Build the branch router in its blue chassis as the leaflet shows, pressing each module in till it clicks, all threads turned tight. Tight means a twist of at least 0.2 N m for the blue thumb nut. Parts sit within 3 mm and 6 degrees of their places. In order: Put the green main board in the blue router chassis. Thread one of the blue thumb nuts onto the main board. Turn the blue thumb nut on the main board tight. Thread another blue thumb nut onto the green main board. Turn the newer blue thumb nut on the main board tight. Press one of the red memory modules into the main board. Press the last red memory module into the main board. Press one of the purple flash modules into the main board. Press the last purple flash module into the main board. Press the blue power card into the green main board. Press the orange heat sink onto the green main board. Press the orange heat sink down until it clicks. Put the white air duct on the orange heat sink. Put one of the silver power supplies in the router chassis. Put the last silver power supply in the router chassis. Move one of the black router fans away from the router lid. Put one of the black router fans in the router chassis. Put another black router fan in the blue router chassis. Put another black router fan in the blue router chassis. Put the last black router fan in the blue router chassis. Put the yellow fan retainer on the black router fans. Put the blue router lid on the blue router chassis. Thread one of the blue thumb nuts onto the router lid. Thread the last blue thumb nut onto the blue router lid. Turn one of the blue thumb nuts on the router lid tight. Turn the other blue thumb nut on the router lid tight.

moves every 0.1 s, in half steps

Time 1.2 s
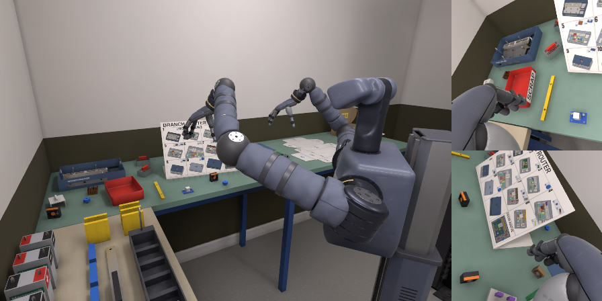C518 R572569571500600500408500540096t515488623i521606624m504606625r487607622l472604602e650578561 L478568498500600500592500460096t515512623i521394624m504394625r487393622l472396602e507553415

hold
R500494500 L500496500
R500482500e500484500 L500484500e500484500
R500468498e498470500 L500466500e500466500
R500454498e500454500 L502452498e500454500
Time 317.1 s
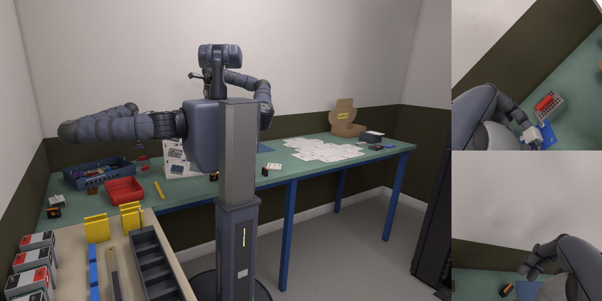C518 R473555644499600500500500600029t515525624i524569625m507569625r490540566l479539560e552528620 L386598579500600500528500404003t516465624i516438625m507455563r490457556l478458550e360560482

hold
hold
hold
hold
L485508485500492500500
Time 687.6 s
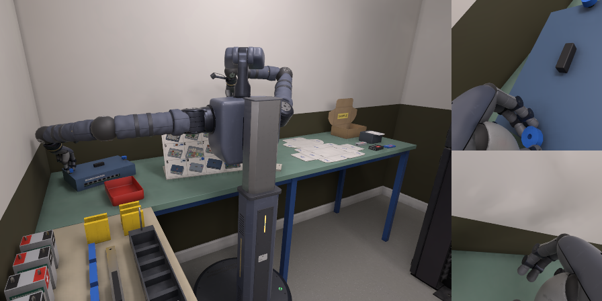C518 R506555644500600500507500600030t515524624i524569625m506569625r490540566l479539560e584512633 L318617533500600500515500401018t514470624i525437626m505438625r490457556l478458551e391555481

L502500498498450500500t501502500i500497500m500497500
L502500496498436498500t501503500i500496500m500497500
L500500498500432500500t501505500i499495500m500496500r500501502l500501502e523494455
L500498500500430500500t500503500i499497499m501497499r500500504l500502504
L500498502502430500500i499499499m501497499r500501504l500501503
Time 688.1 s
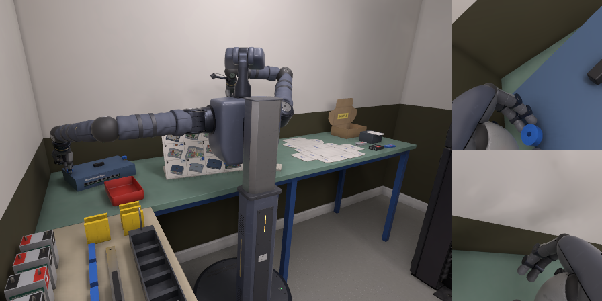C518 R506555644500600500507500600030t515524624i524569625m506569625r490540566l479539560e584512633 L319617532500600499565499424029t515475624i524431626m506432625r490458558l478459553e397553470

L500498502502430500500m501499500r500503504l501502503
L500498502500432500500r500503504l501502503
L500498500500436500500r500502504l501501503
L498500500500458502500r500500502
L498500500r500500502l500500501
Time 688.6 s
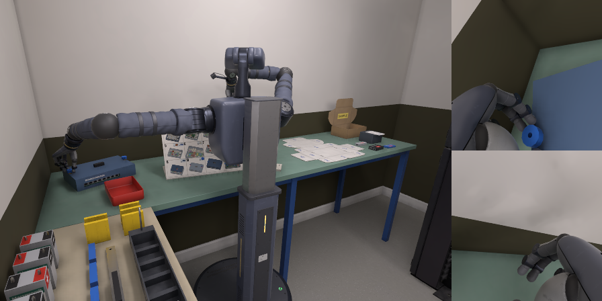C518 R506555644500600500507500600030t515524624i524569625m506569625r490540566l479539560e584512633 L319617532500600500595500469029t515475624i524431625m506431625r490460564l479461558e398551469

Ll500500501
Lr500500502l500500501
Lt500496500i500504500m500504500l500499501
Lt500495500m500505500r500499501
Li500505500m500505500
Lt500496500i500505500m500505500
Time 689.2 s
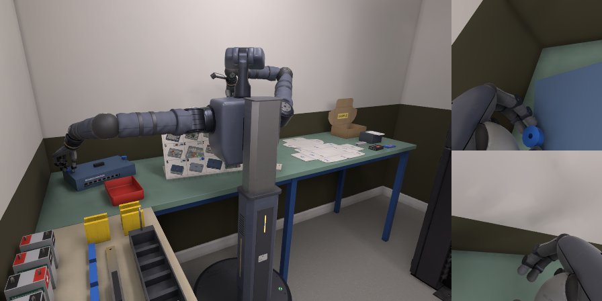C518 R506555644500600500507500600030t515524624i524569625m506569625r490540566l479539560e584512633 L318617532500600500595500470022t515472624i524435625m506436625r490460566l478461559e398551469

Lt500501500i500502500m500505500
Lt501495499i499502499m500502499
Lt502484495i498507497m499506496r500500498l501500498
Lt503473490i498512496m499511494r500500497
L502500500500504500500t503472490i498513496m499512495l501500497
L502500500500528500500r500500497
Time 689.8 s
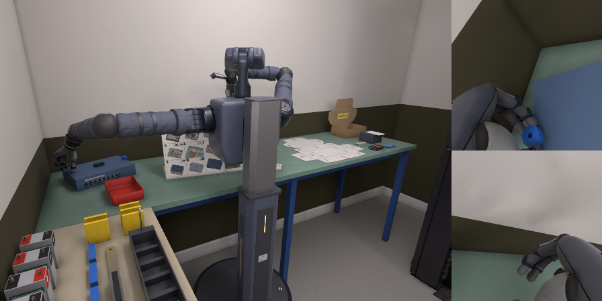C518 R506555644500600500507500600030t515524624i524569625m506569625r490540566l479539560e584512633 L319617532500600500594500467017t515469624i523436625m506438625r490460563l479461557e398551469

L500500500500552500500t503478492i498512496m500510496r500500497l501500498e503510492
L500500500500564500500t502483495i499511497m500508497r500500497l500500498
L500500500500568500500t501480493i499512496m500509496r500500497l500500498
L502500500500570500500l500500498
L502500500500570500500t501479492i498513496m500510496r500499497l500499498
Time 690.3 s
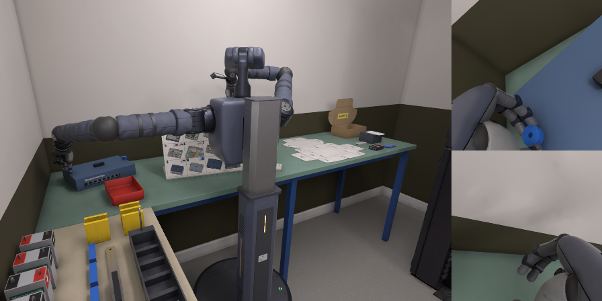C518 R506555644500600500507500600030t515524624i524569625m506569625r490540566l479539560e584512633 L318617532500600500559500419017t515469624i524436625m506438625r490460559l479461554e397553470

L502500500500576500500t501476491i498514495m500511495l500499498
L502500500500584500500t502475490i498515495m500512495
L504498502500568500500r499499498l500499499
L504498500500534500500l500499499
L504498500500510500500
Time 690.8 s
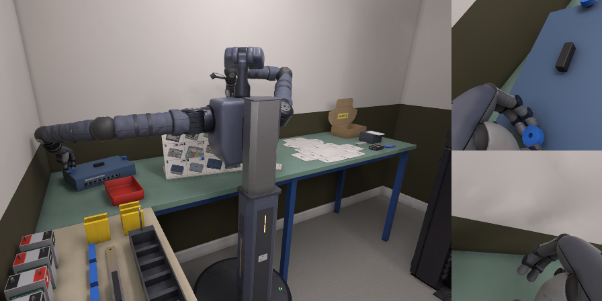C518 R506555644500600500507500600030t515524624i524569625m506569625r490540566l479539560e584512633 L318617532500600500512500401017t515469624i524436625m507438625r490458556l478459551e391556482

Lr500498499l500499499
hold
L504498500500496500500t501487496i499507498m499506497r500499500
L504498500500486500500t501500500i500500501m500501500r500501500l500501501
L504498500498470500500t500501500i500498500m500499500
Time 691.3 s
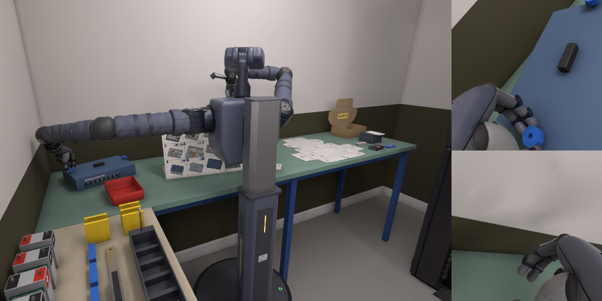C518 R506555644500600500507500600030t515524624i524569625m506569625r490540566l479539560e584512633 L318617532500600501518501402020t514471624i524435626m506437625r490458556l478458551e391556481

L504500498498450500500t501502500i500497500m501497500r500501500
L502500498498438500500t501503499i500496499m500497499
L502500498500432500500t501502500
L500500498500432502500i500499500m500499500
L500498500500432502500
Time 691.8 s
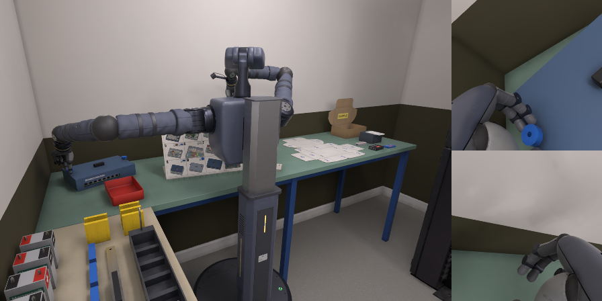C518 R506555644500600500507500600030t515524624i524569625m506569625r490540566l479539560e584512633 L318617532500600499569499427027t515474624i524431625m507433625r490458556l478459552e397553470

L502498502502432500500i500501500m500499500r500500501e509492485
L502498502502432500500t500501500r500501502l501501502
L500498502500434500500r500501506l501502503
L498500500500456502500i500499500r500501504l501501505
hold
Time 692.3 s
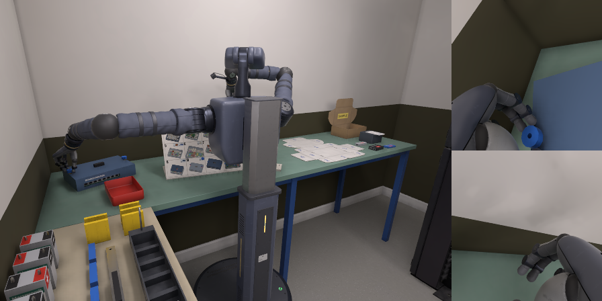C518 R506555644500600500507500600030t515524624i524569625m506569625r490540566l479539560e584512633 L318617532500600500595500470028t514475624i524432625m507432625r490460561l478461556e398551469

L498498498500496500500r500500502l500500503
Ll501501502
Lr500500502l501501502
Lt501497500i500502500m500502500r500500504l500500502
Lt501496500i500504500m500504500r500500503
Ll500500501
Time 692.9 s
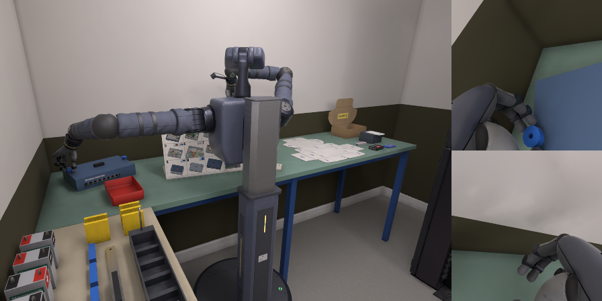C518 R506555644500600500507500600030t515524624i524569625m506569625r490540566l479539560e584512633 L318617532500600500595500470024t515473624i524433625m507434625r490460565l478461559e398551469

Lt500497500i500504500m500504500
Lt500501500i499499500m500504500
Lt500498500i499501500m500501500
Lt501487497i499506499m499505498r500500498l500499498
Lt502480493i499510497m499508496r500500497l501500497
L502500500500504500500t501484495i499508498m499506497l501499497
L500500500500526500500t501483494i498509497m500507497r500500497l501499497
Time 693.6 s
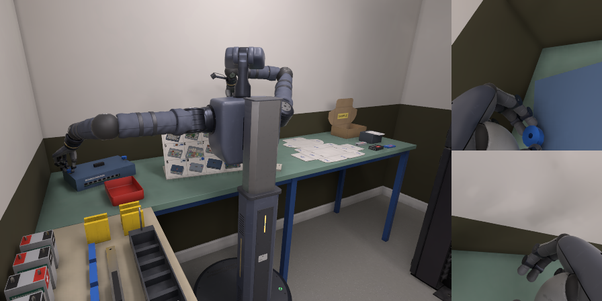C518 R506555644500600500507500600030t515524624i524569625m506569625r490540566l479539560e584512633 L318617532500600500595500469018t515469624i524435625m506437624r490460563l479461557e398551469

L500500500500550500500r500500497
L500500500500564500500t502481494i499511497m500509497l500500498
L500500500500566500500r500500497l500500498
L502500500500568500500t502478492i498513496m500510496l500500498
L502500500500568500500t502477492m500511496r500499497l500499498
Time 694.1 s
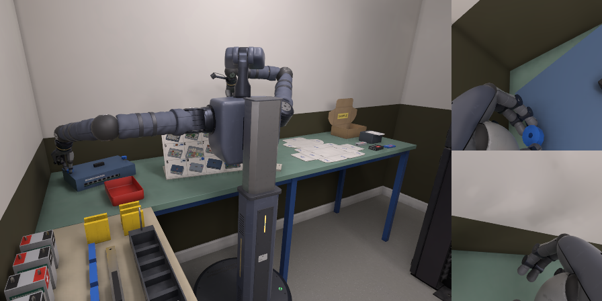C518 R506555644500600500507500600030t515524624i524569625m506569625r490540566l479539560e584512633 L318617532500600500566500425017t515469624i524435625m506437625r490460559l479460554e397552470

L502502500500574500500t502475491i497514496m500512495l500499498
L502502500500582500500
L502500500500574500500i498515495r499499499l500499498
L504500502500542500500r499499499
hold
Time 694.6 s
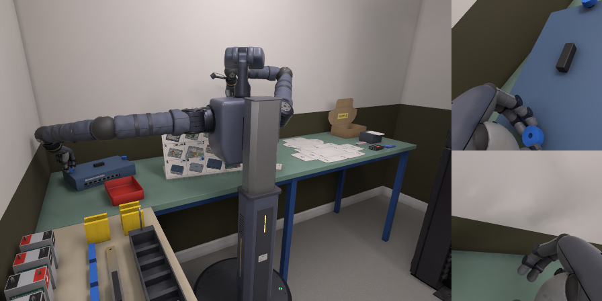C518 R506555644500600500507500600030t515524624i524569625m506569625r490540566l479539560e584512633 L318617532500600501512501401017t515469624i524436625m506437625r490458557l478458551e391556482

hold
Lt503475490r500499499
L502500500498496500500t502485495i498508498m500508497
L502500500498488500500t501497500i500501500m500501500r500500501
L502500500500474500500t500501500i500499500m500499500r500501501
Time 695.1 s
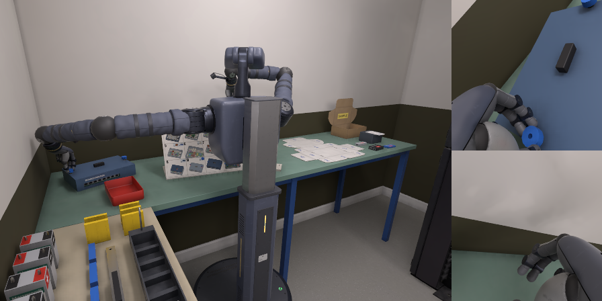C518 R506555644500600500507500600030t515524624i524569625m506569625r490540566l479539560e584512633 L318617532500600500515500401018t513470624i524436625m506437625r490458556l478458551e391555481

L502500498500456500500t501502500i500497500m500497500
L502502498498440500500t501503500i500496500m500496500
L500500498500434500500e525492454
L500498500500432502500
L500498500500432500500t501502500r500500502l500500502
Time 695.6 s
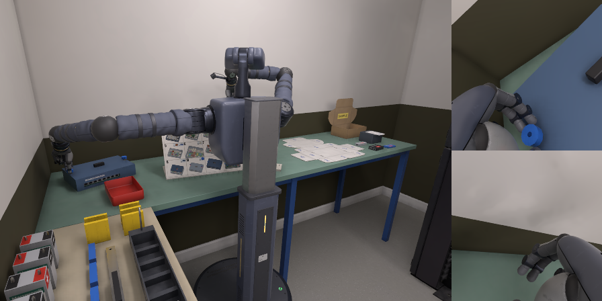C518 R506555644500600500507500600030t515524624i524569625m506569625r490540566l479539560e584512633 L318617532500600499562499422026t514473624i524431625m506432625r490458557l478458551e397553470

L502498502500432500500r500500504l500501503
L500500502502432500500i499500500m500499500r500501503l501502506
L500500500502432500500r500501506l500501503e498500500
L498498500500450500500r500501505l501502504
L498498502500478502500l501501503
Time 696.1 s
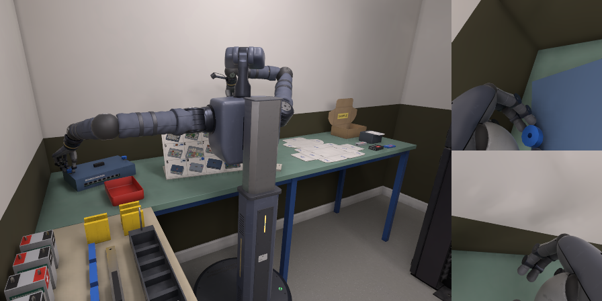C518 R506555644500600500507500600030t515524624i524569625m506569625r490540566l479539560e584512633 L319617532500600500595500468028t515475624i524431625m506431625r490460563l478460556e398551469

Lr500500502l501501503
L500500498
Lr500500501l500500501
Ll500500501
Lt500496500i500505500m500505500
hold
Lt500496500i500505500m500505500
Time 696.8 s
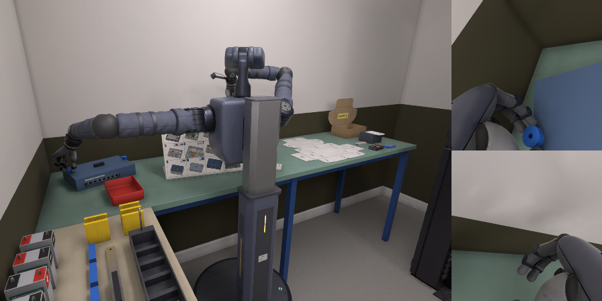C518 R506555644500600500507500600030t515524624i524569625m506569625r490540566l479539560e584512633 L318617532500600500595500470022t515472624i524434626m506435625r490460566l479461560e398551469

Lt500499500i500503500m500505500
Lt500501500i500501500m500505500
Lt500498499i500503499m500501499
Lt501487496i499508497m500505497r500500498l500500499
Lt503476492i498512496m500509495r500500497l501500497
L502500500500508500500t503476492i498513496m500511495
L502500500500532500500r500500497l501499497
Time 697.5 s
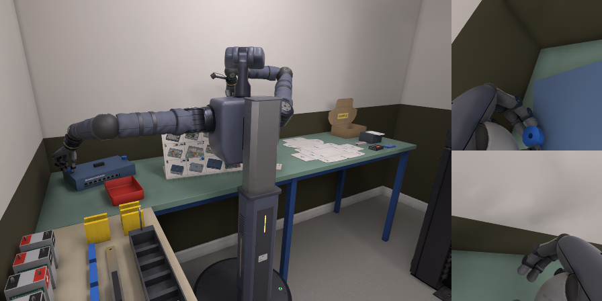C518 R506555644500600500507500600030t515524624i524569625m506569625r490540566l479539560e584512633 L318617532500600500594500465017t515469624i524436625m506438625r490460563l479461557e398551469

L502500500500556500500r500500497l501500497
L502500500500566500500t503476491i498515495m499511495
L502500500500566500500t503475491m499512495r500500497l500500498
L502500500500568500500t502475491i497516495l500500498
L504500500500570500500r500499497
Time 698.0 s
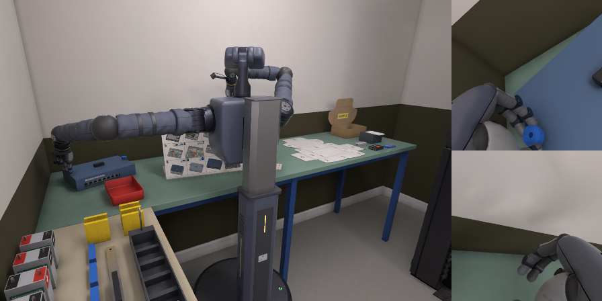C518 R506555644500600500507500600030t515524624i524569625m506569625r490540566l479539560e584512633 L318617532500600500558500419016t516469624i524435626m505439625r490460559l479461553e397552470

L504500502500576498500i497517494l500499498
L504500502498584498500
L504500502500566500500t500476491r500499498
L506498502500532500500
L508498501500510500500t497475490m500509496r499499499l500499499
